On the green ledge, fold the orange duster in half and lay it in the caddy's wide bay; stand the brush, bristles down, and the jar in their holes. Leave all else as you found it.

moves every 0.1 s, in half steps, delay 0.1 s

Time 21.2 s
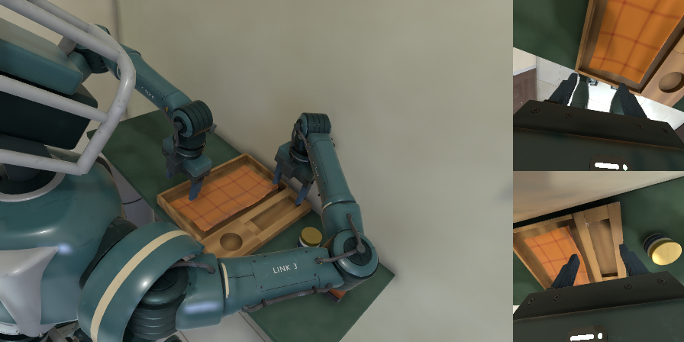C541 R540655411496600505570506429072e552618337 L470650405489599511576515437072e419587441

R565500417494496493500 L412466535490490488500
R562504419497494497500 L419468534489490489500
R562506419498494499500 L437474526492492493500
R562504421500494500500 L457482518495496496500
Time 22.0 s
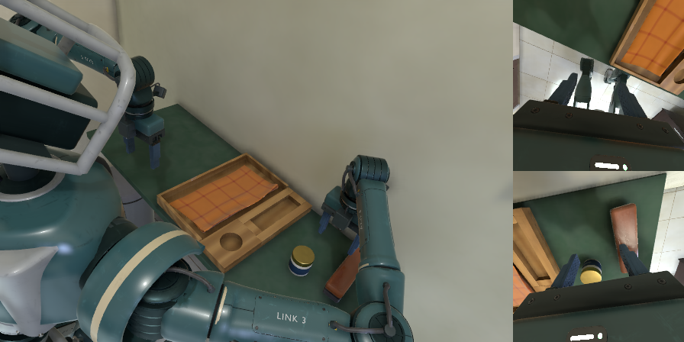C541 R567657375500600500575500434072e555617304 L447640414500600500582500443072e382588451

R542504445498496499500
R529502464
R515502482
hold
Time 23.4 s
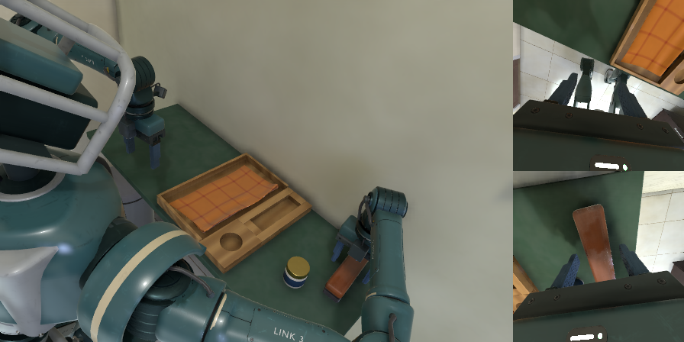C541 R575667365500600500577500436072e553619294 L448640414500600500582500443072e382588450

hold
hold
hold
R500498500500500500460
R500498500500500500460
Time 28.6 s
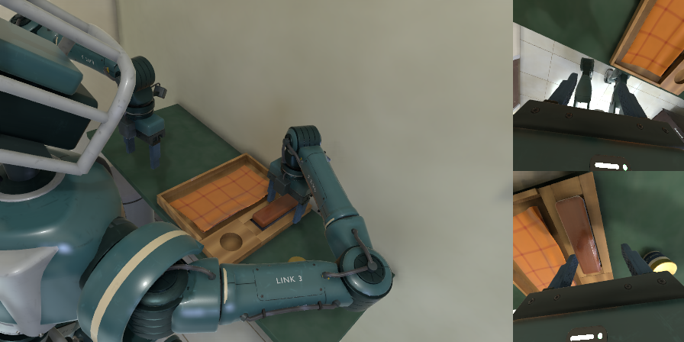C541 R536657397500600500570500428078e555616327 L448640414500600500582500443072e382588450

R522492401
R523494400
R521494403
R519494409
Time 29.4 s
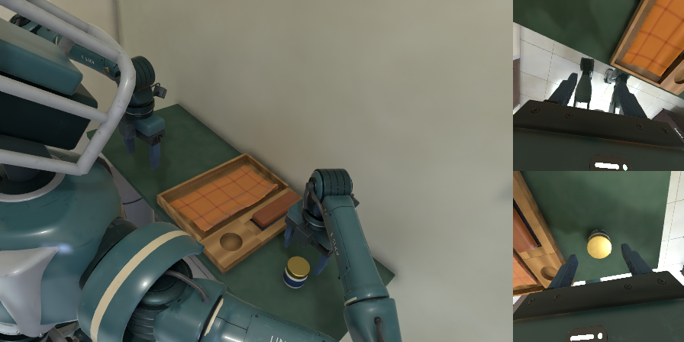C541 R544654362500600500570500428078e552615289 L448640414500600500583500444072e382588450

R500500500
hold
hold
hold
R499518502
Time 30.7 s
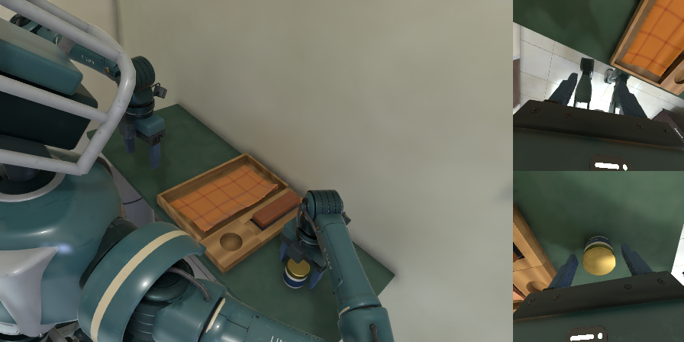C541 R543668362500600500570500428078e551617287 L448640414500600500582500443072e382588450

R500500500
R500500500500500500460
R500500500500500500460
R500500500500500500460
R500500500500500500460
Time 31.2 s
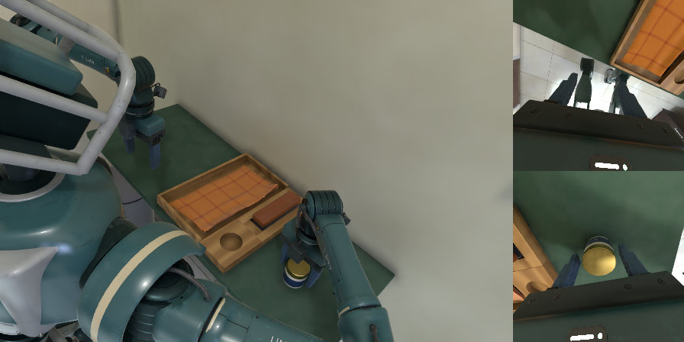C541 R543668362500600500570500428065e551617287 L448640414500600500583500443072e382588450

R500500500500500500460
R500500500500500500460
R500496500500500500490
R500478500500500500490
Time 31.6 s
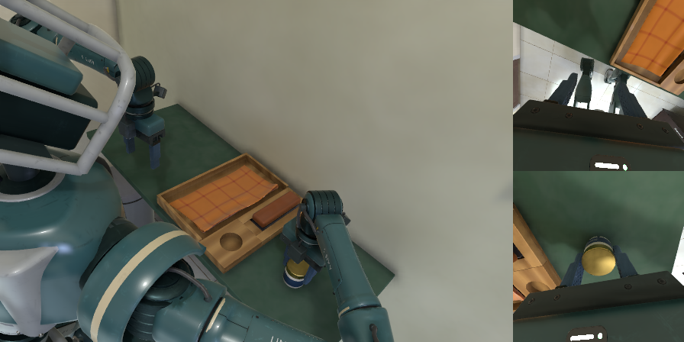C541 R543668362500600500570500428050e551617287 L448640414500600500583500443072e382588450

R495458502500500500490
R472450513
R446454525e514488542
R427472537e518490560
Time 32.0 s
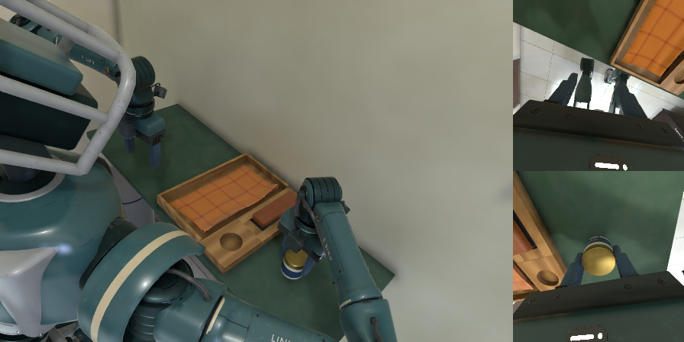C541 R539660364500600500570500428050e552616289 L448640414500600500583500444072e382588450

R414490541
R410500541
R410500541
R414500541
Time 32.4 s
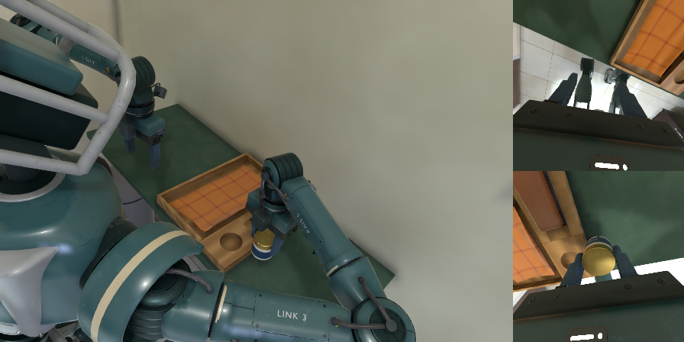C541 R521657372501600500570499428050e555615305 L448640414500600500583500443072e382588450

R422502537
R443508526
R464514516e498500533
R485512507
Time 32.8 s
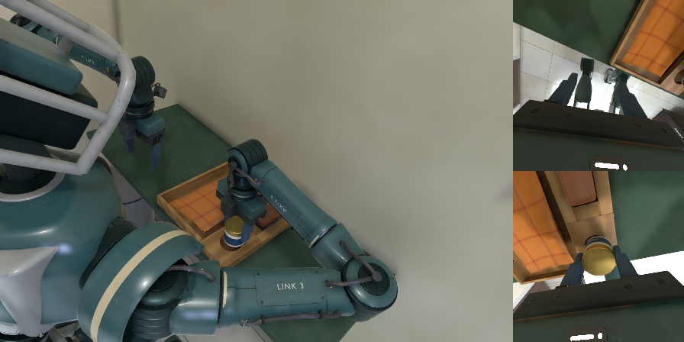C541 R506659379500600500570499428050e555616323 L447640414500600500583500443072e382588450

R495502502
hold
hold
R503508499
R506516496
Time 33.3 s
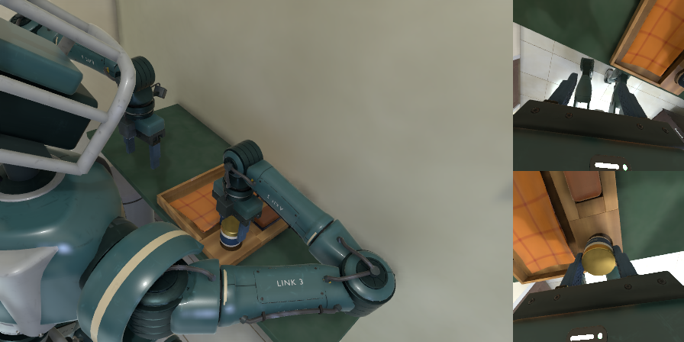C541 R505659380500600500570500428050e555616325 L448640414500600500582500443072e382588450

R505520498
R503520499
R500520500
R500518500
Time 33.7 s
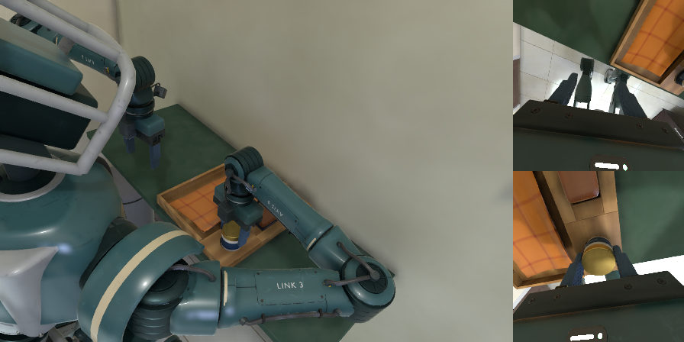C541 R506664379500600500570500428050e555618324 L448640414500600500583500443072e382588450

R498512499
hold
hold
R500502500500500500519
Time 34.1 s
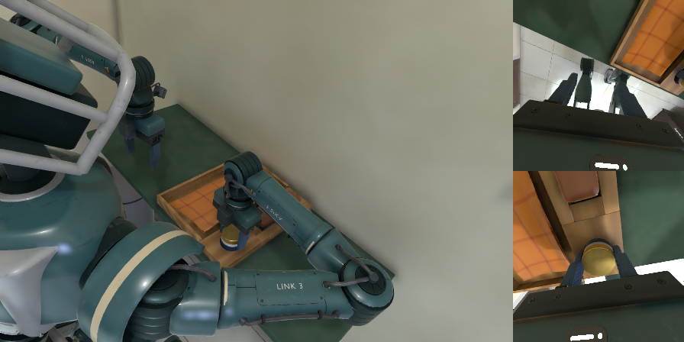C541 R506666379500600500570500428050e555619323 L448640414500600500583500444072e382588450

hold
hold
hold
hold
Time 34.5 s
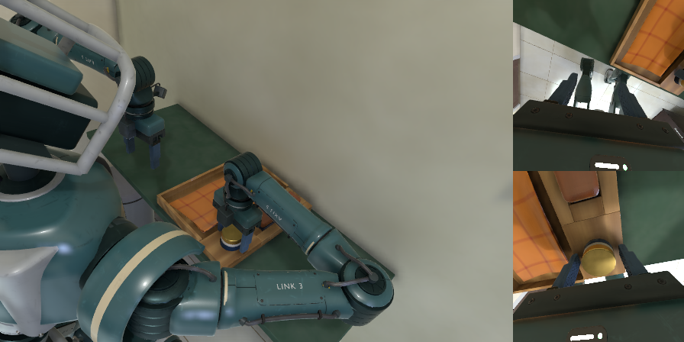C541 R506666379500600500570500428069e555619323 L448641414500600500583500443072e382588450

hold
R500488500
R500466500
R502444494
R504424482
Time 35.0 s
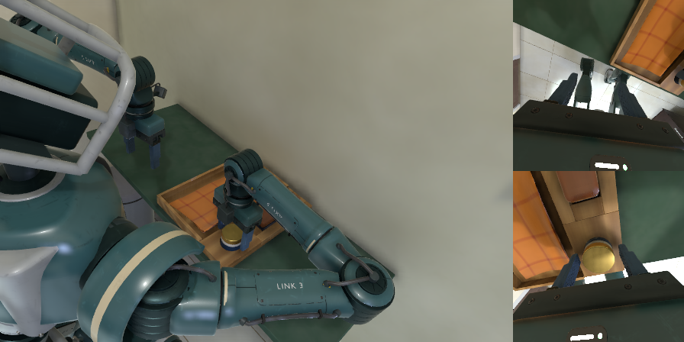C541 R506663379500600500570500428069e555618324 L448640414500600500583500443072e382588450

R509418469
R511420459
R512434457
R510454467
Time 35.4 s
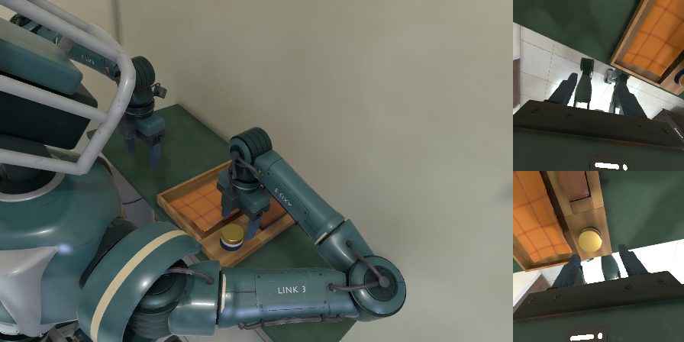C541 R507646373500600500570500428069e556611319 L448640414500600500582500443072e382588450

R507474481
R503490493
hold
R500500500
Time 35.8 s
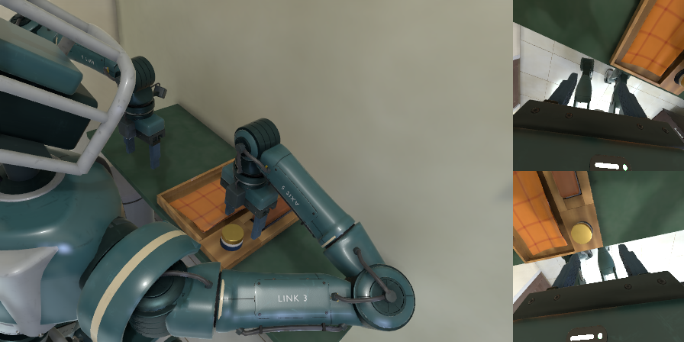C541 R509639369500600500570500428069e556608315 L448640414500600500583500443072e382588450

hold
hold
hold
hold
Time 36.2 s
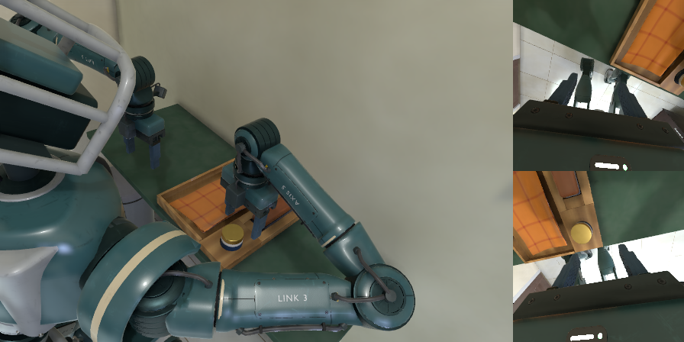C541 R509639369500600500570500428069e556608315 L448640414500600500583500444072e382588450

hold
hold
hold
hold
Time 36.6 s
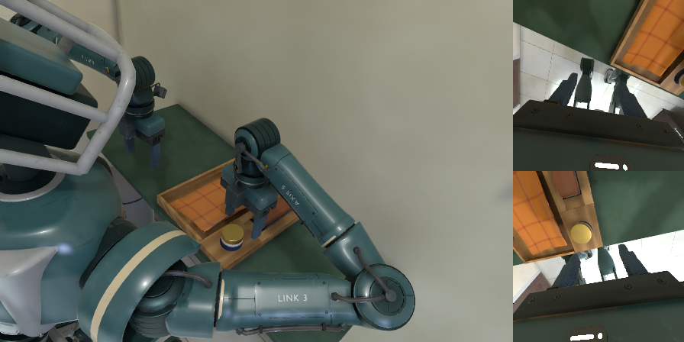C541 R509639369500600500570500428069e556608315 L448640414500600500583500444072e382588450

done
